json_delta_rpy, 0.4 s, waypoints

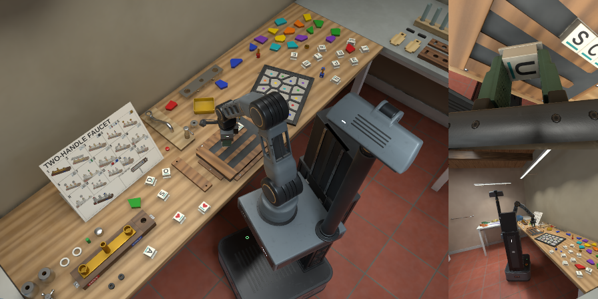R 105 -360 97, 1 0 -100, -41 -91 -1, 33. Base. Camera 520 523 1419, -24 -52 -82, -90 43 -1

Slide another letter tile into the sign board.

{"arm": {"position": {"x": -97.1, "y": -70.5, "z": -2.7}, "rotation": {"roll": -0.4, "pitch": 0.4, "yaw": 27.6}, "grip": 0.23}}
